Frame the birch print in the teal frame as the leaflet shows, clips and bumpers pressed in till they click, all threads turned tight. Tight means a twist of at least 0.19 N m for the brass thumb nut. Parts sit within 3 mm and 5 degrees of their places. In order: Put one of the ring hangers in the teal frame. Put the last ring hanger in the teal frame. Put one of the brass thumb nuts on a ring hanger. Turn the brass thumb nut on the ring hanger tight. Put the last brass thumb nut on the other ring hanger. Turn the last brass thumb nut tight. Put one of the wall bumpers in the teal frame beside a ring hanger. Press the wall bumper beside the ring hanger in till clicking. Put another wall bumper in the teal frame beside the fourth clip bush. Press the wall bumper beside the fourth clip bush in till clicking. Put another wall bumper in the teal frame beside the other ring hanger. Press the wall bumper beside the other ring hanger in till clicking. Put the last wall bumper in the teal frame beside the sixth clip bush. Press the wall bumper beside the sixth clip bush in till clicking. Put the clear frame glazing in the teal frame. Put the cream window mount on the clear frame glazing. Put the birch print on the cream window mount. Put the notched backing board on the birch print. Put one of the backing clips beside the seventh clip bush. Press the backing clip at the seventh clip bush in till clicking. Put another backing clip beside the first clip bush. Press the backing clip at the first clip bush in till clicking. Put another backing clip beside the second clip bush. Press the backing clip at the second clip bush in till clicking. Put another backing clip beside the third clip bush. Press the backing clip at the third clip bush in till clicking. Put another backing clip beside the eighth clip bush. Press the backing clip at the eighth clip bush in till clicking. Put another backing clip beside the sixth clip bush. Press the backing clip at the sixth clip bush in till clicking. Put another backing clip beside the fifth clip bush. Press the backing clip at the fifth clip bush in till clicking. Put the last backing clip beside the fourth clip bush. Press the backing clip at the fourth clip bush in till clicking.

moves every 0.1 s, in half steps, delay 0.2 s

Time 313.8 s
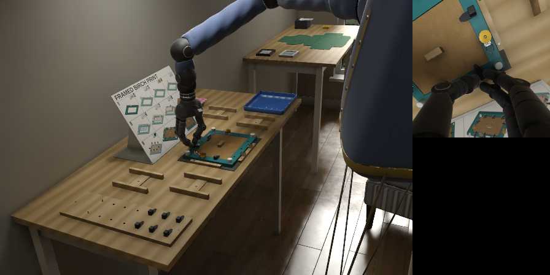C525 R474679627500600500415500448001t500486676i515513678m485507676e561549676

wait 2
R502496496
R505500497502502499500
R505504497
R503504498
R503502498
R503502498
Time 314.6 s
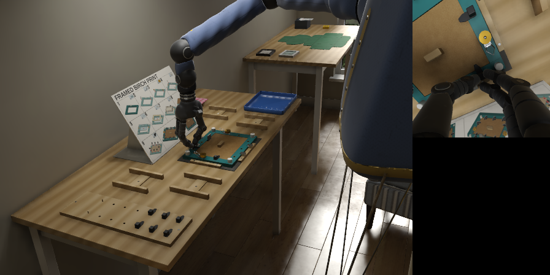C525 R475679627500600500414500449001t500486676i515513678m485507676e560549675

R501504497
R501504497
R502502496
R502502496
R501502497
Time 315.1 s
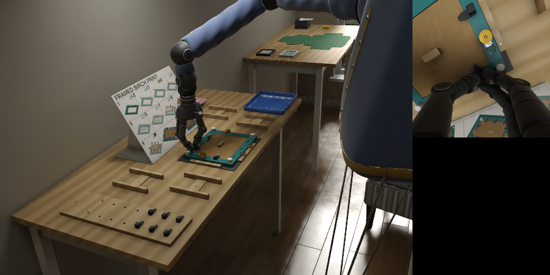C525 R475681627500600500414500448001t500486676i515513678m485507676e560550675

R501502497
Rt500502499i500495498m500501500
Rt500503499
Rt500504498m500499500
Rt500505498i500495498
hold
